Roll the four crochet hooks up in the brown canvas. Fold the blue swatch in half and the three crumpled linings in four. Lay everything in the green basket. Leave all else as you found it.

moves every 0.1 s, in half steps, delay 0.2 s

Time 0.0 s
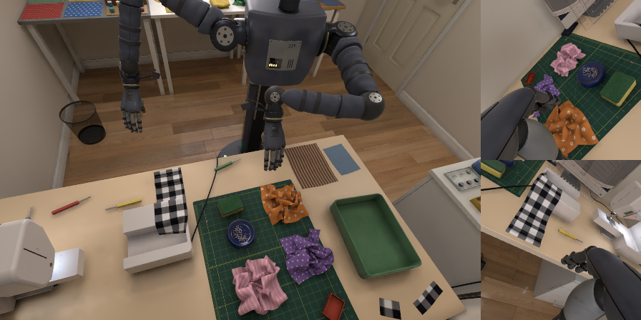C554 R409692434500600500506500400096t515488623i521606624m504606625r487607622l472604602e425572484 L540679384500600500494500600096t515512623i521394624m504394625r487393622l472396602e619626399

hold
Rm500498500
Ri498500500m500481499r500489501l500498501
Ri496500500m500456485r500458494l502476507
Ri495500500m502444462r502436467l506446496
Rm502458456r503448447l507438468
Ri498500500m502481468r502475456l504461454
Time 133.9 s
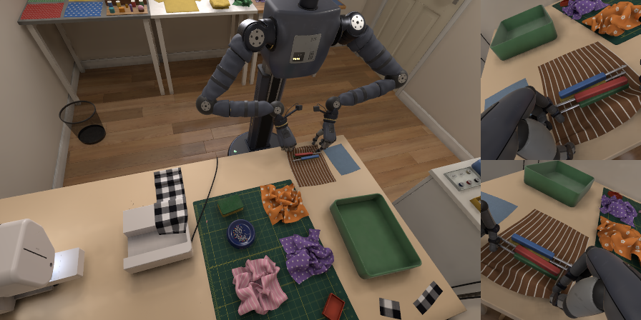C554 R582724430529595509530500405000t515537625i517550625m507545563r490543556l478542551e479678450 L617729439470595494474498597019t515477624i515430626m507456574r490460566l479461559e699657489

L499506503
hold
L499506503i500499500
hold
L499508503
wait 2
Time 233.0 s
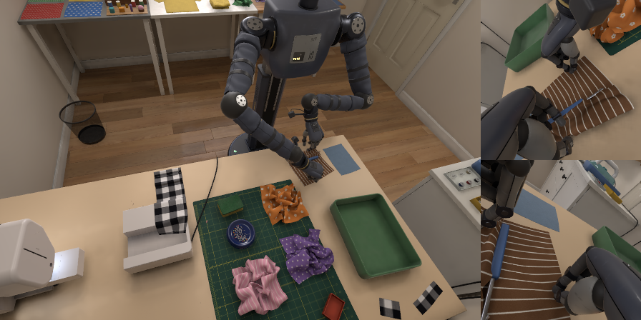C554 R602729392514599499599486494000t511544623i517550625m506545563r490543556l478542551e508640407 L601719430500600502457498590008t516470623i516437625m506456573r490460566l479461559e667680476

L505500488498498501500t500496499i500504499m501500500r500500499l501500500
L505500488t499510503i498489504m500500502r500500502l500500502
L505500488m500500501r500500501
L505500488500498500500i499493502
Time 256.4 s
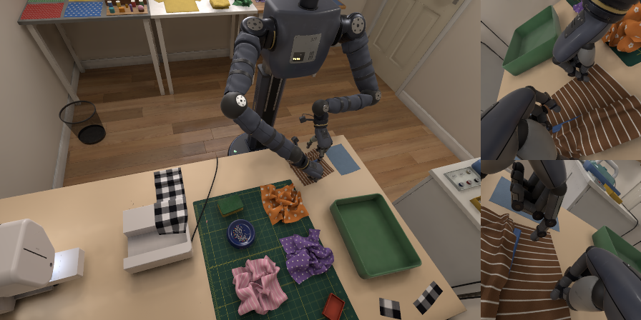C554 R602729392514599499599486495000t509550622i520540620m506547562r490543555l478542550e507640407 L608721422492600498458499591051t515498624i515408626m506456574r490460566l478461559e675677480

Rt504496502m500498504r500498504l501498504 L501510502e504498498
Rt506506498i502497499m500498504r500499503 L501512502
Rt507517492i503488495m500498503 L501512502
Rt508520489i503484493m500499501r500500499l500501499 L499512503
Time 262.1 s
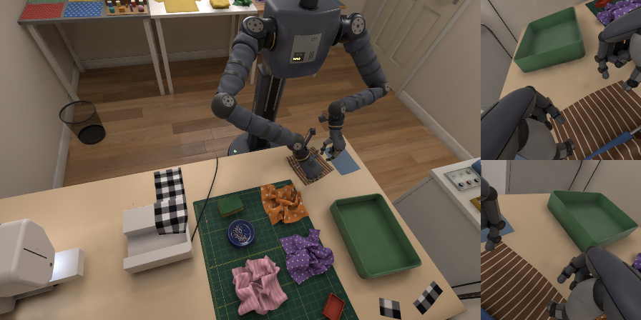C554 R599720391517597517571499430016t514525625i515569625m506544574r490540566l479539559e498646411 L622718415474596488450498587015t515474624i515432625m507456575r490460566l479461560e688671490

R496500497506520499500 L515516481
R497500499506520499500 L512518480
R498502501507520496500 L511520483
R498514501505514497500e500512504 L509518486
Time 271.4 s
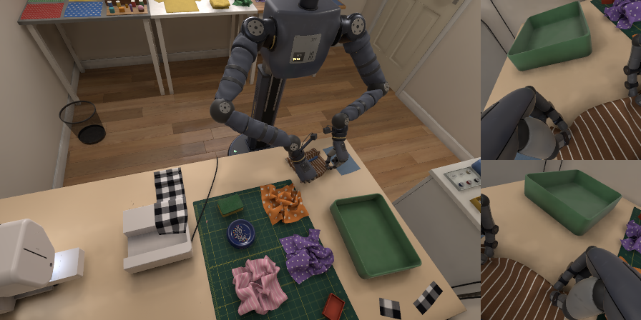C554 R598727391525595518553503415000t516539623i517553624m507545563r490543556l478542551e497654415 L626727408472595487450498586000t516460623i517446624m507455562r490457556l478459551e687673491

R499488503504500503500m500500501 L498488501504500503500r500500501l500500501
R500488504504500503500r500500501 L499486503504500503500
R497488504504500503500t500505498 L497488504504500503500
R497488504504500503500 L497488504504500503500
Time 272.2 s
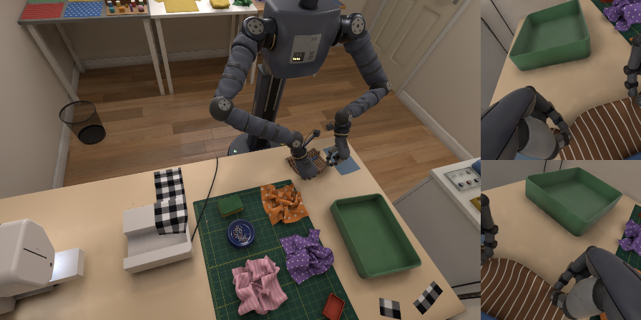C554 R597722393522595524553509416000t516539623i516554624m507545563r490543557l478542551e497650414 L625722410469595491450492586000t516460623i516446624m507455563r490457557l478459552e688671489

R499496503 L499498503
hold
hold
hold
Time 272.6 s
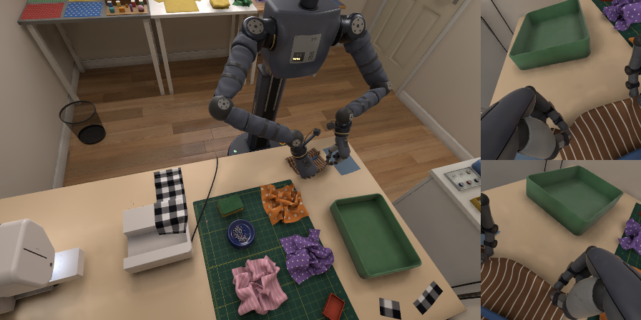C554 R596721393521595525553510416000t516539623i516554624m507545563r490543557l478542551e496649413 L625721410469595492450491586000t516460623i516446624m507455563r490457557l478459552e688671489

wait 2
R500498500 L499496503
R499494503 L497494504
R496490505 L497490506
R493488508499500498500 L496486509499500498500
R492484511497500499500 L495484512
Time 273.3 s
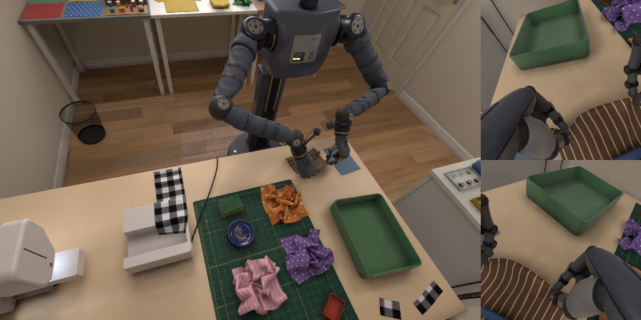C554 R596720394521595525553510416000t516539623i516554624m507545563r490543557l478542551e495649414 L624721411469595492450491586000t516460623i516446624m507455563r490457557l478459552e688671489

R491484514497500499500 L494484514497500499500
R490484514497500499500 L493484517497500499500
R489486517496500497500 L491486518496500497500e504496503
R489486517496500497500 L490488519496500497500
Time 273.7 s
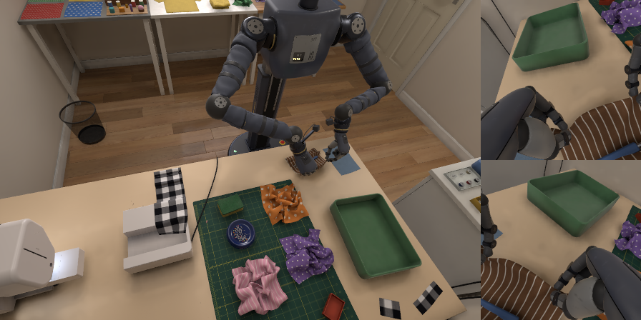C554 R594717396522595523553508415000t516539623i516554624m507545563r490543557l478542551e492648415 L623717413470595491450492586000t516460623i516446624m507455563r490457557l478459552e689671490

R487490518495500496500 L490488519495500496500
R488492520493500495500e478500509 L488490520494500497500
R488492520493500495500 L486492521493500495500
R488492520494498497500 L486494521493500495500
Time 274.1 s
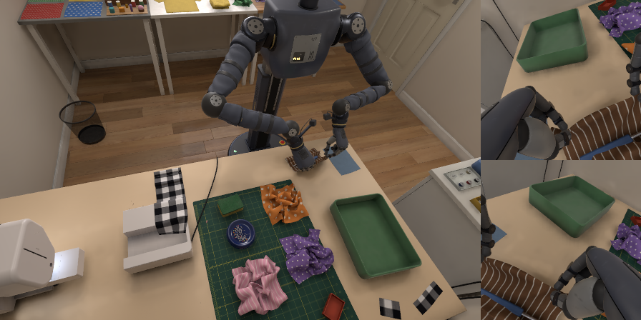C554 R592715400525595520553504415000t516539623i516554624m507545563r490543557l478542551e488648417 L621714417472595488450496586000t516460623i516445624m507455563r490457557l478459552e689671491

R486494521494500497500 L486494521493500495500
R487498523493500495500 L486498521493500495500
R487500523493500495500 L486500521493500495500
R488500520491500496500 L486502521491500496500
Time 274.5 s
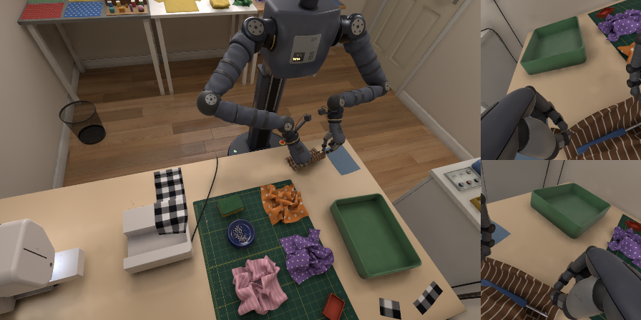C554 R589713404528595514553498415000t516539623i516554624m507545563r490543557l478542551e483650420 L618713422475595482450503586000t516460623i516445624m507455563r490457557l478459552e687674493

R488502520491500496500 L486502521491500496500
R486506521493500495500 L488504520494500497500
R489506522493500495500 L488506520494500497500e495506507
R488506520493500495500 L488506520493500495500
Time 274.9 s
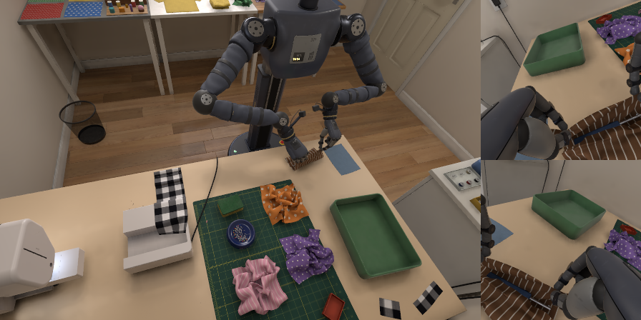C554 R587713408530595509553491416000t516539623i516554624m507545563r490543557l478542551e480652423 L616713425478595477450510586000t516460623i516445624m507455563r490457557l478459552e686676495

R489506517493500495500 L490506519493500495500
R490508516493500495500 L489508517493500495500
R490508516491500496500 L490508516491500496500
R490510516491500496500 L491510514491500496500
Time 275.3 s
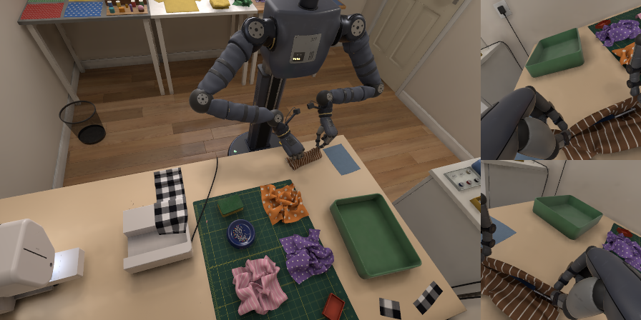C554 R584715412534594503552484416000t516539623i516554624m507545563r490543557l478542551e476655429 L613715430482594471450516585000t516460623i516445624m507455563r490457557l478459552e684678497

R491512514493500495500 L491514514493500495500
R493512513495500496500 L493512513493500495500
R494512510494500497500 L492510511494500497500
R497508506 L495508507
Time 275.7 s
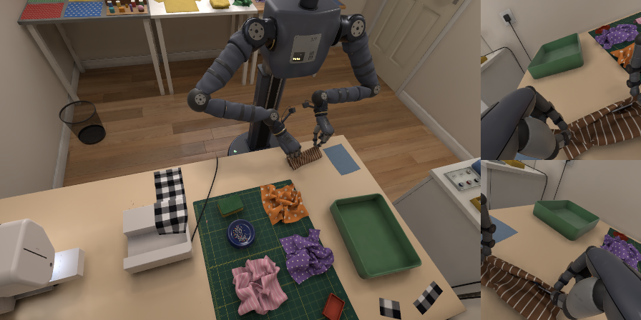C554 R583717415538593498552477418000t516540623i516554624m507545563r490543557l478542551e473658433 L612717433485593466451523584000t516460623i516445624m507455563r490457557l478459552e682681500

R497506504497500499500 L497506504497500499500
hold
hold
hold
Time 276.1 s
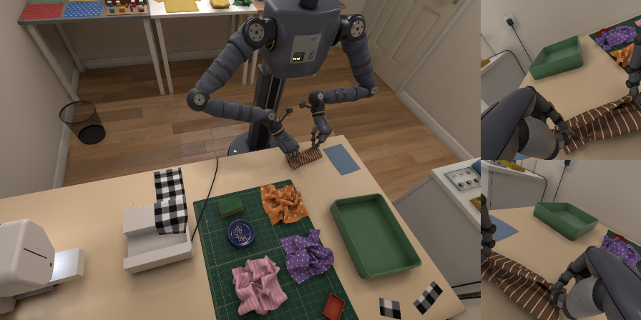C554 R582718416539592495551474418000t516540623i516554624m507545563r490543557l478542551e472659435 L611718434486592463451526583000t516460623i516445624m507455563r490457557l478459552e681681501

R498502501 L499502503
R497502504499500498500 L497504504499500498500
R497504506496500497500 L497506506
R496508509496500497500 L497506506496500497500
R496510509496500497500 L496510509495500498500
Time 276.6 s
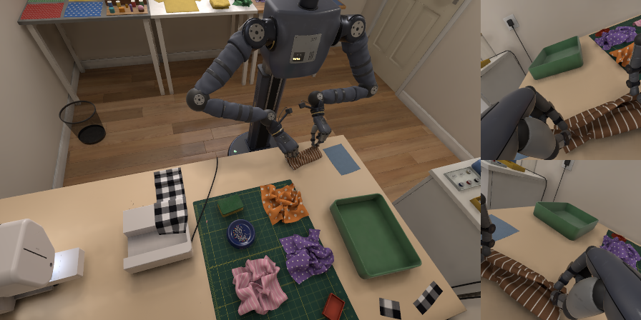C554 R582719417539592495551473418000t516540623i516554624m507545563r490543557l478542551e472660436 L610719434487592463452527583000t516460623i516445624m507455563r490457557l478459552e681682501

R494512510496500497500e496504509 L494512510494500497500
R494512510495500498500e496504509 L494512510
R494514510494500497500e495508512 L494512510496500497500
R497512506e496510513 L495512507495500498500
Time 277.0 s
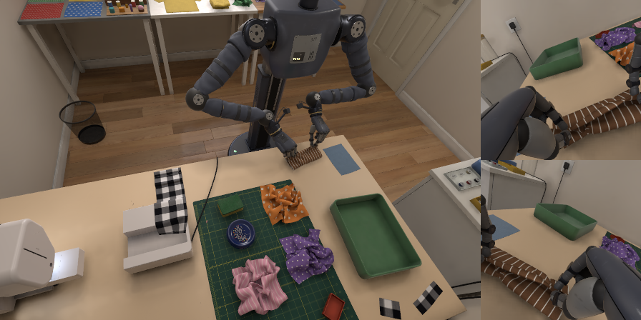C554 R581721418541591492551470419000t516540623i516554624m507545563r490543557l478542551e471661438 L610721436489591459452531582000t516460623i516445624m507455563r490457557l478459552e679683503

R496510505496500497500e497508511 L496510505496500497500
R497508504 L497508504
R499506503 L499506503499500498500
hold
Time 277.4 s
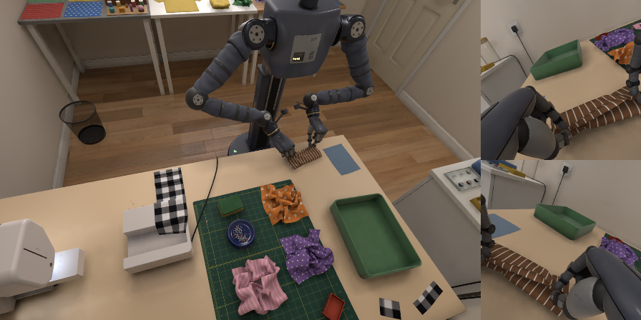C554 R580724420543590489550466420000t516540623i516554624m507545563r490543557l478542551e470663441 L609723437490590457453534581000t516460623i516445624m507455563r490457557l478459552e678685504

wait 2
R498500501
L499502503
R497502504 L497504504
R498502505 L497506506
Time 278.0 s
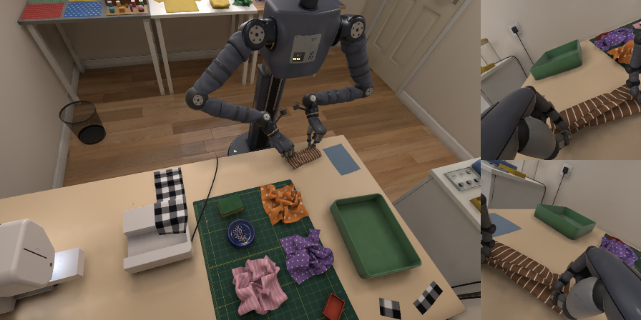C554 R580724420543590489550466420000t516540623i516554624m507545563r490543557l478542551e470663441 L609724438491590457453534581000t516460623i516445624m507455563r490457557l478459552e678685504

R497504506 L497506506
R497504506 L497506506e499498498
R496504505 L497504506e500498496
R497502504 L497504504
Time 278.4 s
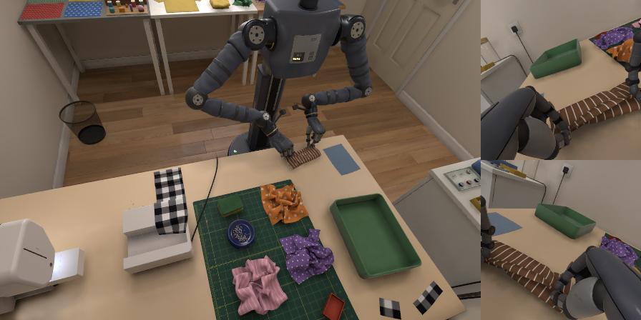C554 R579725421543590489550466420000t516540623i516554624m507545563r490543557l478542551e470663442 L608725439491590457453534581000t516460623i516445624m507455563r490457557l478459552e677685505

L497504504
R499500503 L497502504
L499502503
hold
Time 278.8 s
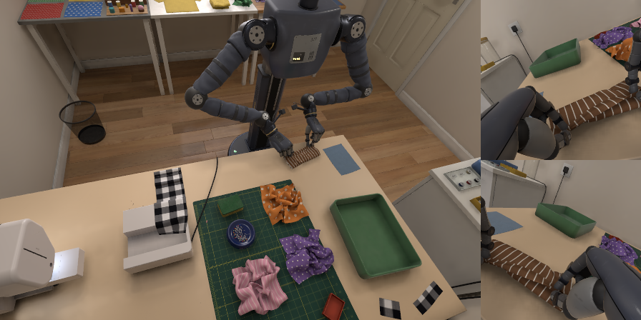C554 R579725422543590489550466420000t516540623i516554624m507545563r490543557l478542551e469663442 L607726440491590457453534581000t516460623i516445624m507455563r490457557l478459552e677685505

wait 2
Rt500503499i500498499m500500501l501499501 Lt500499500i500501500m499500501r500501501
Rt500494501i500507501m500498503r500499504l501498504 Lt499508501i499493501m499500502r500502503l500500502
Rt500483501i499516501m500499508l501498506 Lt499517501i499484501m500501507r500502507l501502504
Rt500480501i499519501m500499509r500498507l500498507 Lt499520501i499481501m500501509r500501504l501502507
hold
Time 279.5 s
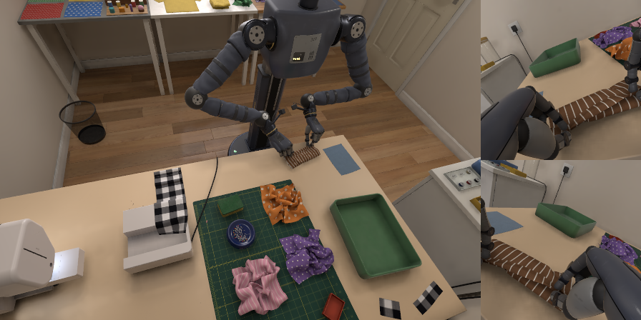C554 R579725422543590489550466420003t516534624i516561625m507543567r490542560l479540555e469663442 L607726440491590457453534581004t515466624i516439625m506456566r490459560l478459553e677685505

Rt499493500r500499505l500500502 Lm500500505r500500502
Rm499500502r500500502l500500501 Lm500500502l500500502
hold
Lr500500502
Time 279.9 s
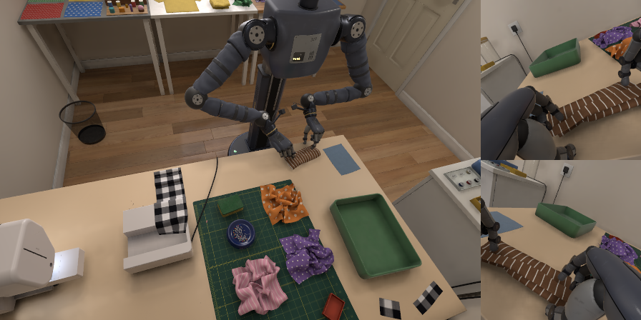C554 R579725422543590489550466420024t515519624i515574625m506543574r490540566l478539559e469663442 L607726440491590457453534581025t515481624i515425625m506457574r490459564l479461559e677685505

hold
hold
Lr500501501
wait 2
L500498500
R500498500 L500496500
R502494499501500502500 L502492499501500502500
R501490497504500503500 L501490497504500503500
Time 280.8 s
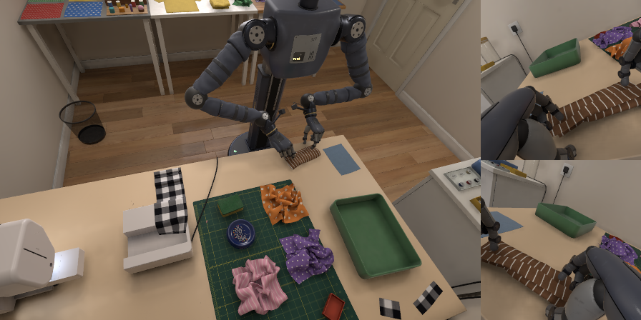C554 R579725422543590489550466420024t515519624i515574625m506543574r490540566l478539559e469663442 L607726440491590457453534581025t515481624i515425625m506457574r490460566l478461560e677685505

R503486496504500503500 L503486496504500503500
R502484495505500502500 L503482496505500504500
R502482495506500503500 L504482498506500503500
R502480495506500503500 L504482498506500503500
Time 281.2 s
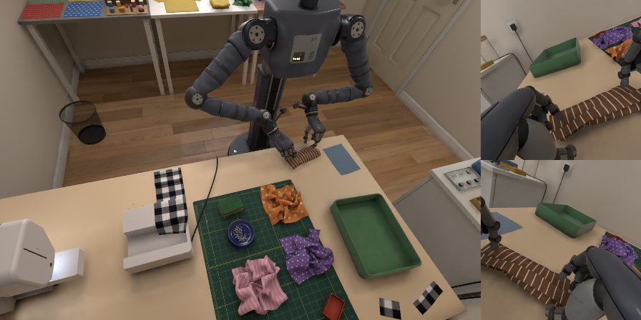C554 R579722421541591492551469419024t515519624i515574625m506543574r490540566l478539559e470662440 L608723439489591459452531582025t515481624i515425625m506457574r490460566l478461560e678684504

R501484497505500504500 L503482496506500503500
R501486497505500504500 L503484496
R502488499504500503500 L501488497503500501500
R501492497503500501500 L501492497504500503500
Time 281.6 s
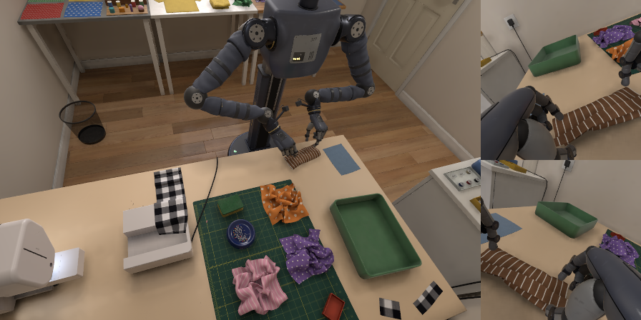C554 R579719421539592495551474418024t515519624i515574625m506543574r490540566l478539559e470659438 L608719439487592463451526583025t515481624i515425625m506457574r490460566l478461560e679683503

R500496500 L500494500
hold
hold
hold
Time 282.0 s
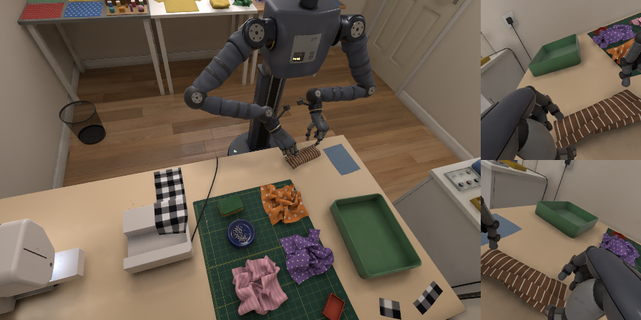C554 R579718420538592496551475418024t515519624i515574625m506543574r490540566l478539559e470658437 L608718439486592464451525584025t515481624i515425625m506457574r490460566l478461560e680683503

Rt500499500i500501500
Rt500492501i500509502m500501509r499500504l501500501
Rt500481501i502520501m499513533r499501525l501498514
Rt500474499i502526499m498544548r497526551l499510538
Rt500476497i502521497m498558539r495558551l494540547
Ri504512498m499543519r498559530l491561530
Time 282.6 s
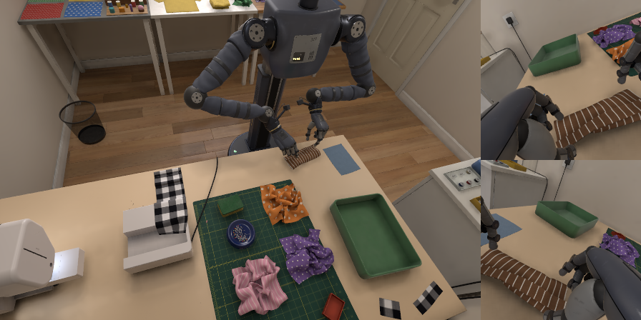C554 R579718420538592496551475418056t515503625i517593627m505555607r489541592l480537576e470658437 L608718439486592464451525584025t515481624i515425625m506457574r490460566l478461560e680683503

Ri504505499m500523502r500543506l494552507
Rm500511500l498528495
Rt501499500m500508499r501509499l501510496
Rl501506497
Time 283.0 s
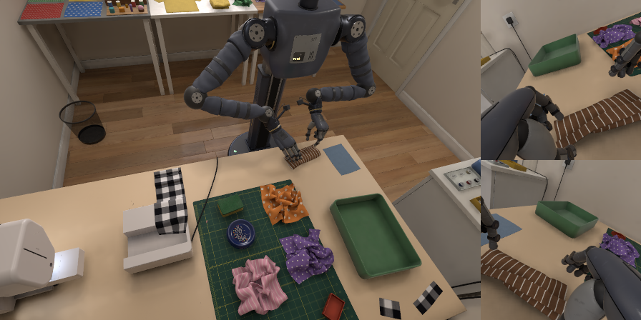C554 R579718420538592496551475418096t515488623i521606624m504602626r487603622l471598605e470658437 L608718439486592464451525584025t515481624i515425625m506457574r490460566l478461560e680683503

R500498500t500513502i500495502m500494500r500495499l501498501 L502500499
R504494503t500518502i500488501m500488500r500488500l500491504 L506498499
R507490505t500517501m500488500 L512496498500502500500
R513484507t500512500i500489500m500488500r500488500l500491504 L521494498
